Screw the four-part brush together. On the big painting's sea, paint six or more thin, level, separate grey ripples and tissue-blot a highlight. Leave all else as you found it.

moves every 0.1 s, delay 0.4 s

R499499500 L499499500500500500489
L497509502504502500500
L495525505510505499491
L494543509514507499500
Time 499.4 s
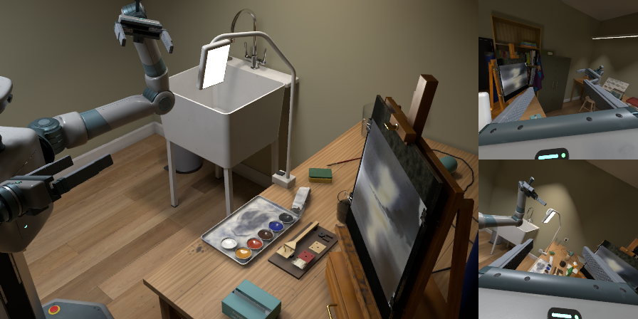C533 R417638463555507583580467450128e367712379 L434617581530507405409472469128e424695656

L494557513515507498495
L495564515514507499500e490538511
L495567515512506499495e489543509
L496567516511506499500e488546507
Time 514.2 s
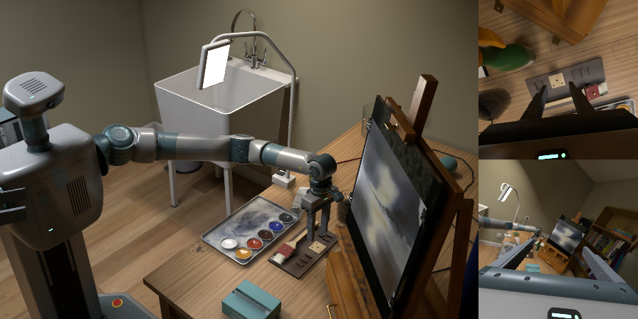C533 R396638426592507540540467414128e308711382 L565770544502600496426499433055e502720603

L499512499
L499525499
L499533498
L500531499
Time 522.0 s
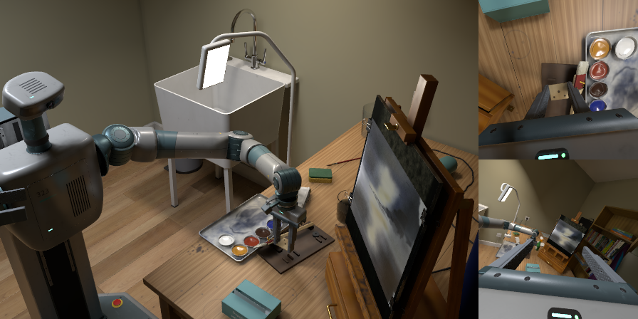C533 R396638426592507540540467414128e308712382 L535774535500600500427500568045e499721610

hold
L501498499
L501496498
L502494497
L502493497
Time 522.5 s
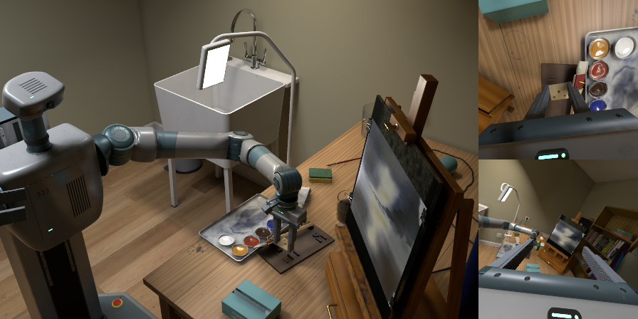C533 R396638426592507540540467414128e308712382 L535774535500600501427499568045e500721610

L502493497
hold
hold
hold
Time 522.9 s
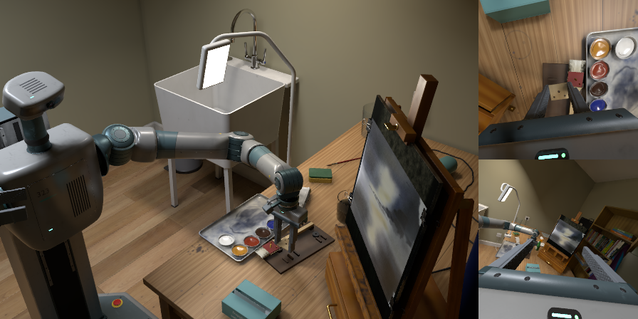C533 R396638426591507540540467414128e308711382 L536773534500600500426499568045e500721609

hold
L489500506499506499500
L478502512499512499500
L469503517500516500500
L467504517500517500500
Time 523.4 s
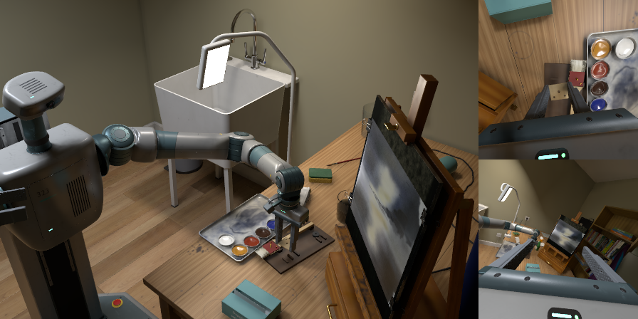C533 R396638426592507540540467414128e308711382 L537772533500600500426500568045e500720608

L472507514500512501500
L479510511
L487509506
hold
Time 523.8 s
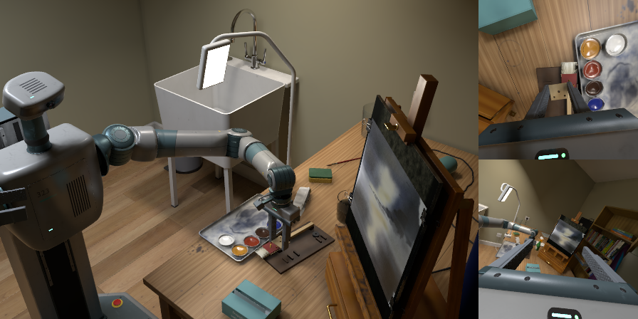C533 R396638426591507540540467415128e308711382 L530773537501600500436501577045e499720614

hold
hold
hold
L500501501
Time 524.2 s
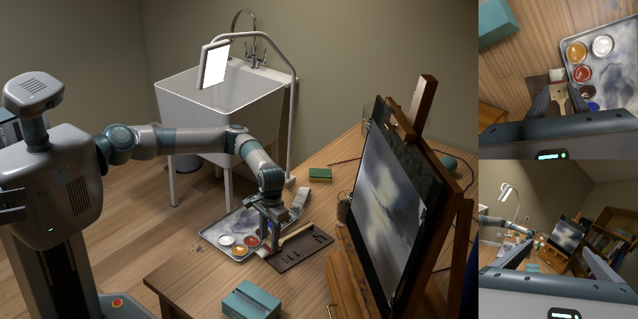C533 R396638426591507540540467414128e308712382 L524776540500600500442500582045e496720620

L500503501
L500506501
L500507501
L500508501
L499508500
L499508500
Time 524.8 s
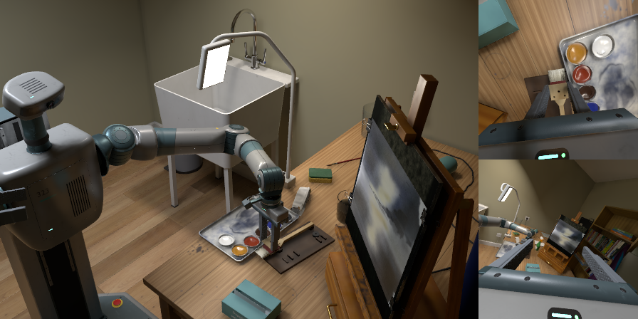C533 R396638426591507540540467414128e308712382 L523776540500600500442500582045e496720620

L500507501
hold
hold
hold
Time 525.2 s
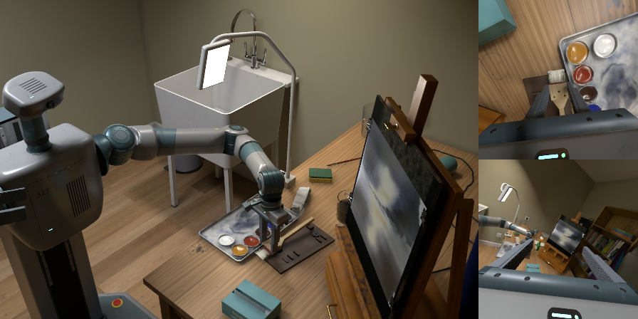C533 R396638426592507540540467414128e308711382 L524779540500600500442500582045e496721620

L502499502500499500500
L505499504500497500500
L508499506500495500500
L509499506500495499500
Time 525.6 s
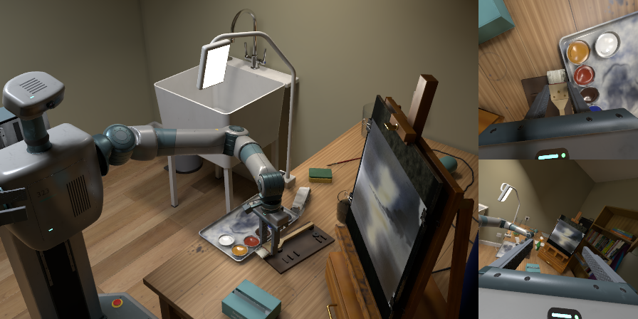C533 R396638426592507540540467414128e308712382 L524781540500600500442500582045e496721620

L509499503500495499500
L509499499500495499500
L509499495500495500500
L509499493500494500500
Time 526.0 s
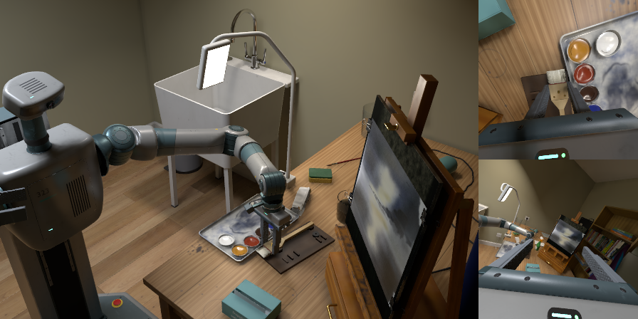C533 R396638426592507540540467414128e308712382 L525781541500600500440500580045e495721621

L508499493500495500500
L508499493500495499500
L508499493500495499500
L509499492500495499500
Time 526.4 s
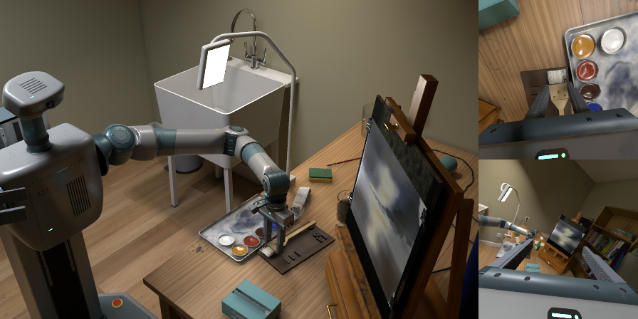C533 R396638426592507540540467414128e308712382 L528781541500600500435500576045e496721620

L509499492500495500500
L509499492500495500500
L508499492500495500500
L508499493500496499500
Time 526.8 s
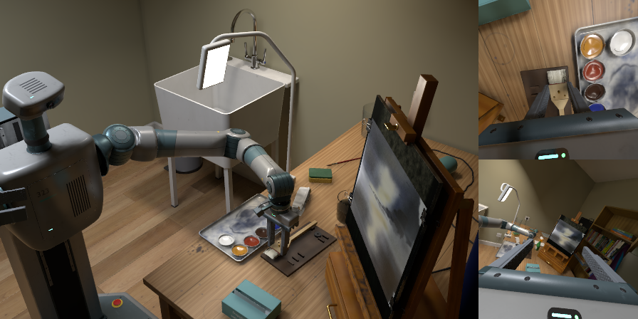C533 R396638426592507540540467414128e308712382 L531781539500600500431500572045e497722616

L506499496500497499500
L503499498
hold
L500499500499500500500
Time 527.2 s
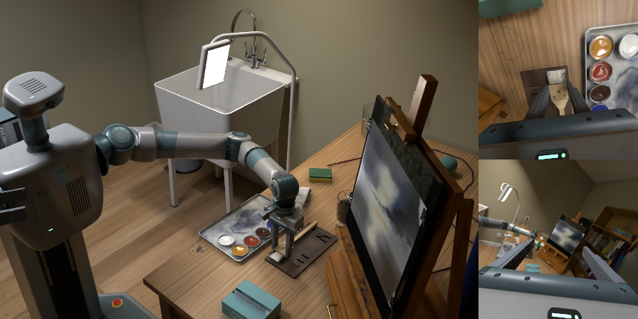C533 R396638426592507540540467414128e308712382 L534781536500600500427500568045e498723612

hold
hold
L499499500500500500511
hold
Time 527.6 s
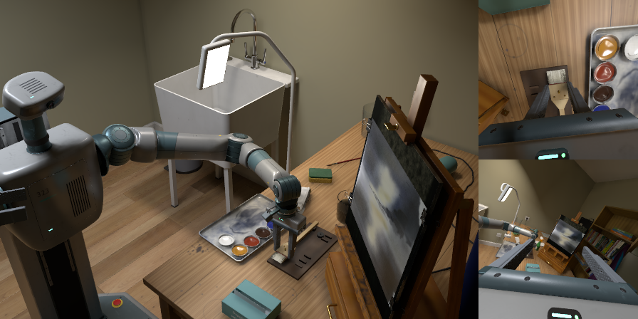C533 R396638426592507540540467414128e308711382 L536781535501600501425500566045e499724611

hold
hold
L500494501500496500500
L500485501500489500500
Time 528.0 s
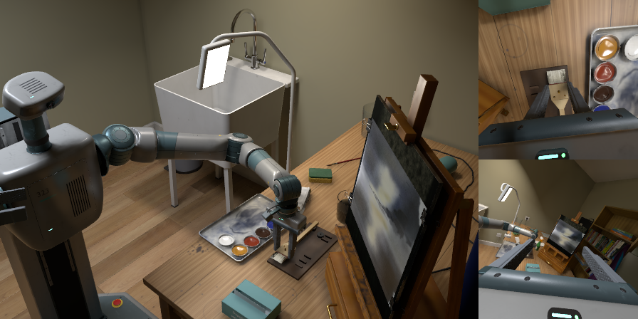C533 R396638426592507540540467414128e308712382 L536781535500600500425500566056e499724611

L502479502500475500500
L504480504500458500500
L508484507500445500500
L512488509500438500500
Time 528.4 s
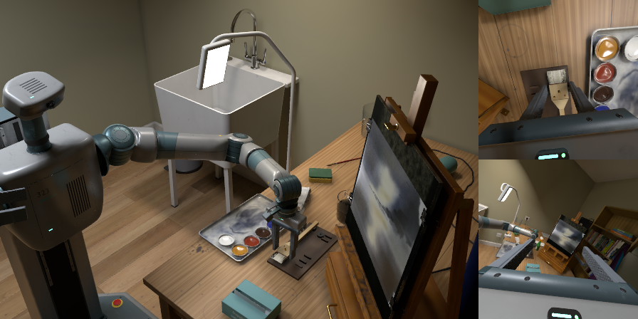C533 R396638426592507540540467414128e308712382 L536780535500600500423500564056e499723611

L516489512500436500500
L519490514500435500500
L522490516500435500497
L525491518500435500500
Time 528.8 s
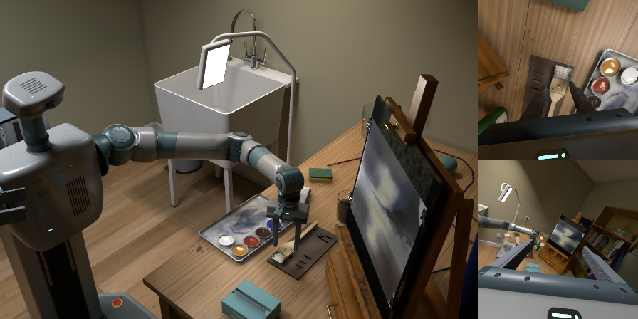C533 R396638426592507540540467414128e308712382 L538774536500600500402500522056e499722610

L527492519500435500496
L528493520501435500500
L529494520501435499497
L528494520501435499500
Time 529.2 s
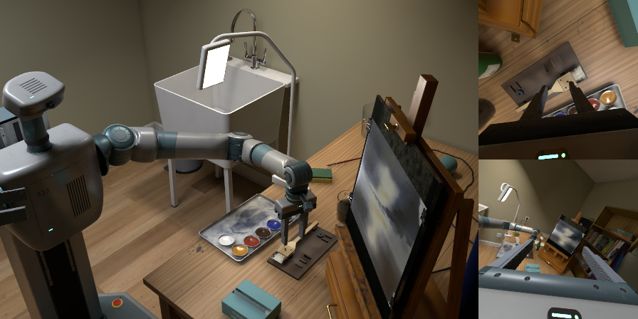C533 R396638426592507540540467414128e308712382 L545771540499600500414499450053e499722610

L528495520500435499496
L527496520500435499500
L525498519500435500497
L524498517501435500500
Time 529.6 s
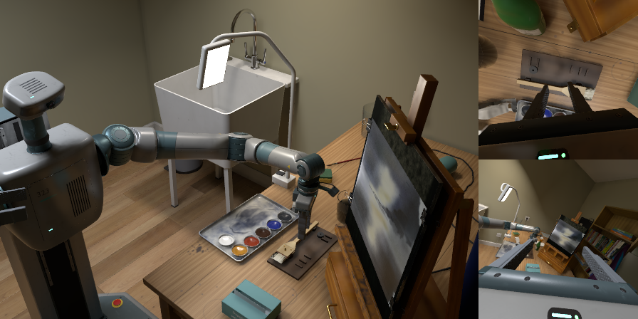C533 R396638426592507540540467414128e308711382 L554769547499600500471500404048e500721609

L521499515501435500500
L518499513501435499500
L514500510501435499500
L509501507501435499500
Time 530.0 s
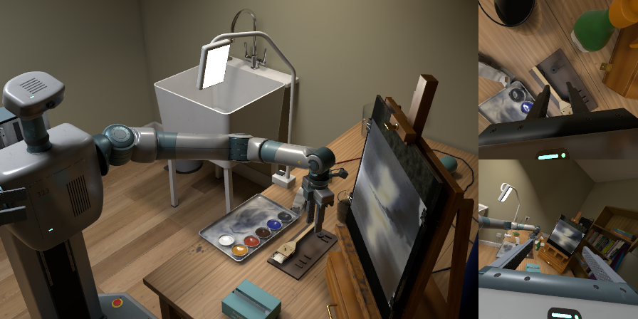C533 R396638426592507540540467414128e308711382 L564768553499600499545500411041e501721607

L505501505501446500500
L502501503500466500500
hold
hold
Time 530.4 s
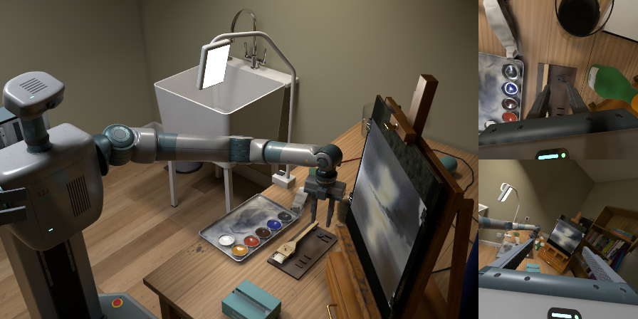C533 R396638426592507540540467414128e308711382 L570768557500600500594500465041e501721604

hold
hold
L499512499
L498525499501500499500
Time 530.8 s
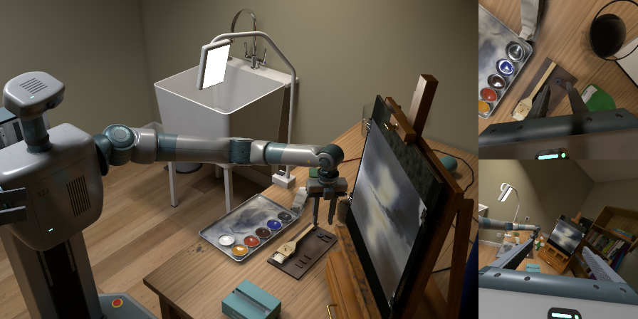C533 R396638426592507540540467414128e308711382 L571769558500600499600501504041e502722603

L498533499
L499530499
L499523500
L499516500
hold
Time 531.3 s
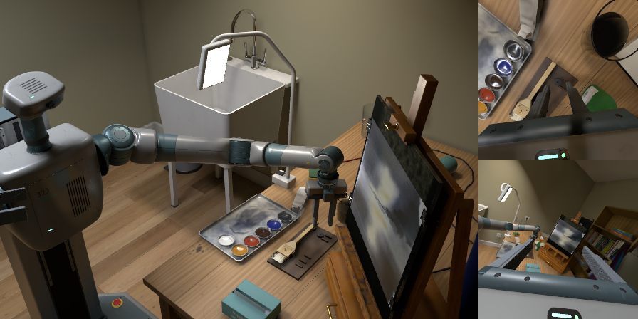C533 R396638426592507540540467414128e308711382 L571772558500600500600500504041e501723603

L499503500
L499500500
L499499500500500500477
hold
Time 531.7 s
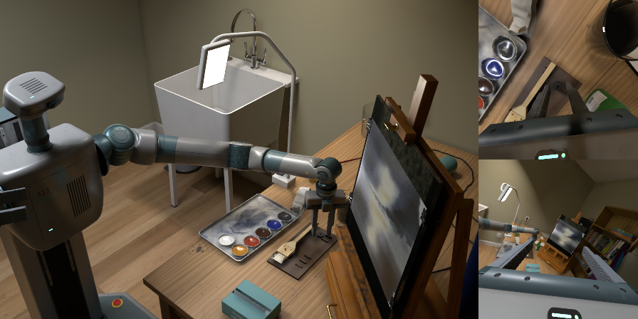C533 R396638426591507540540467414128e308711382 L571781557500600500600500504041e500727603

hold
hold
hold
hold
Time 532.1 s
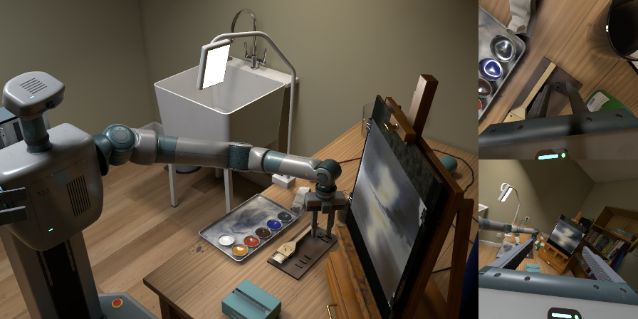C533 R396638426592507540540467414128e308711382 L571782557500600500600500504041e500727603

L499489500
L497479499
L486471492500499500500
L471471483500498500500
L457477473e497497512
L447484467500498501500e498492514
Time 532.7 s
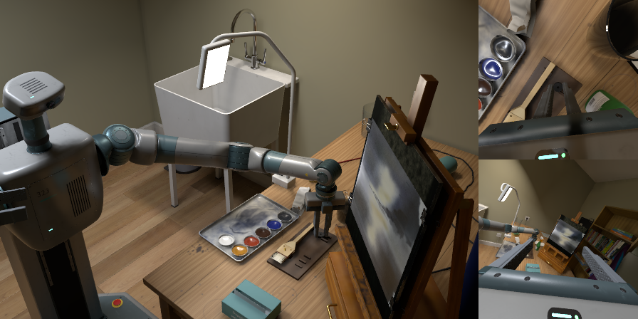C533 R396638426592507540540467414128e308712382 L571782557500600501600500504023e500727603

L441491464
L440495463499498502500
L445500467499498502500
L453504472499498502500
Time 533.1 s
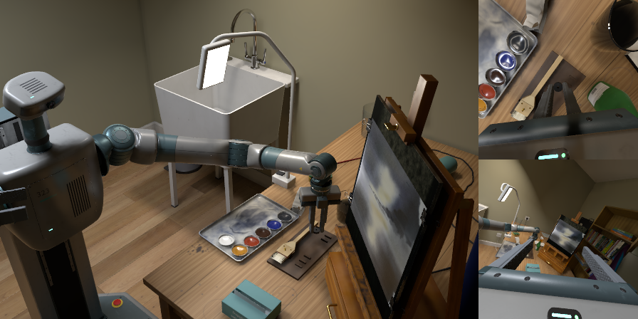C533 R396638426591507540540467414128e308711382 L564773552501600501600499505023e500726606

L469505481499498501500
L483503490
hold
hold
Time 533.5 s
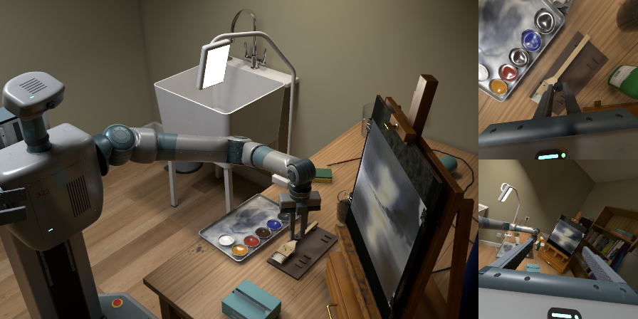C533 R396638426591507540540467414128e308712382 L545771541501600501600499507023e499725609

hold
L499503500
L499506500
hold
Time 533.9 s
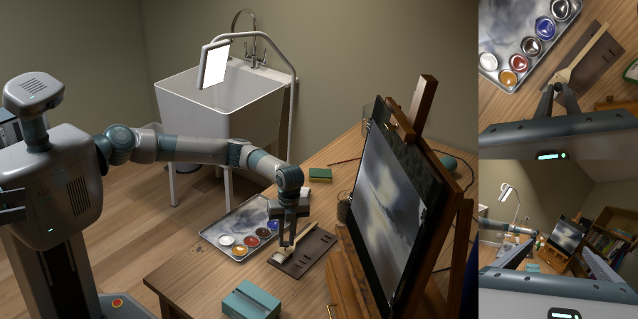C533 R396638426591507540540467414128e308711382 L537772536500600500600500509023e498727609

hold
L499500501
hold
hold
hold
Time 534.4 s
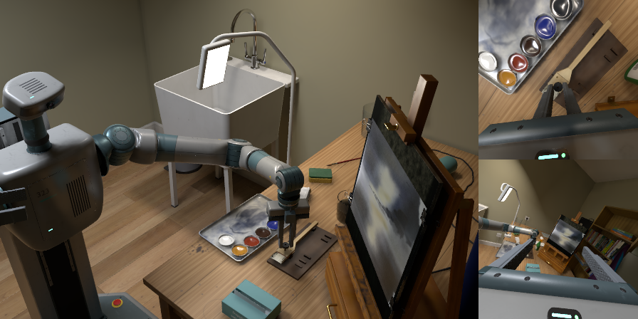C533 R396638426592507540540467414128e308712382 L537774536500600500600500509023e498728609

L499500501
L499501501501500500500
L499502501
L499504501
L499505501
L499506500
hold
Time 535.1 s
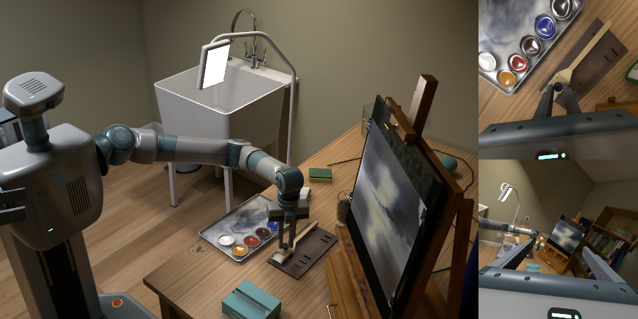C533 R396638426592507540540467414128e308712382 L537774536500600500600500509023e498728609

hold
hold
L499500500499509500500
L499500500499519500500
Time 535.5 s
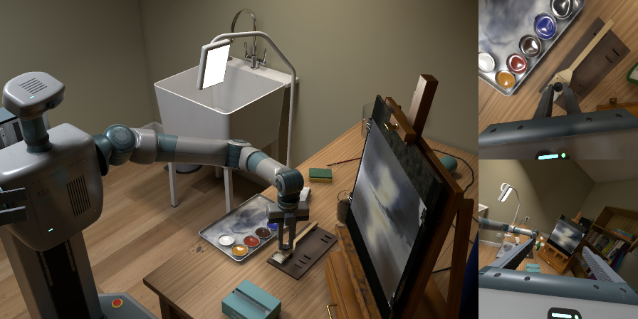C533 R396638426592507540540467414128e308712382 L537776536500600501600500509024e498729609

L499500500500537500500
L500500501500552500500
L500500501500564500500
L500500500500568500500
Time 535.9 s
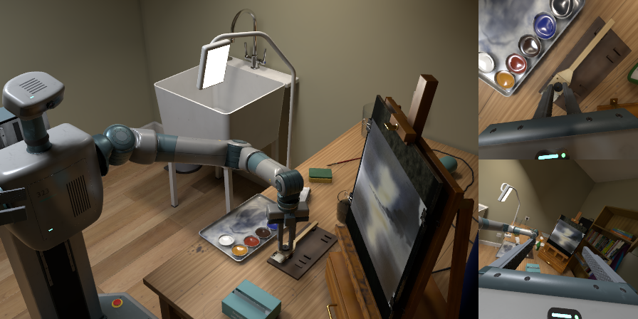C533 R396638426592507540540467414128e308712382 L537777536500600501600500507023e498729609

L500500500500570500500
L500500500500570500500
L500500500499570500500
L500500500499570500500
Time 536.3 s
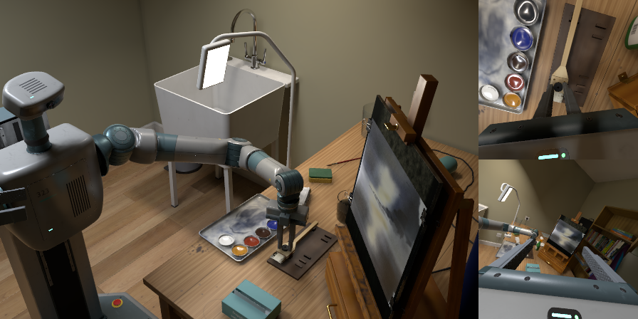C533 R396638426592507540540467414128e308712382 L537777536500600500590500457023e498727609

L500500500499570500500
L500500500499570500500
L500500500499570500500
L500500499500570500500
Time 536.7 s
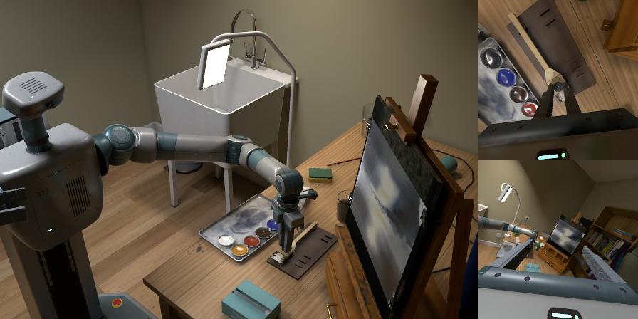C533 R396638426592507540540467414128e308712382 L537777536500600501532501405023e499725610

L500500499500570500500
L500500499500570500500
L500500499499570500500
L500500499499570500500
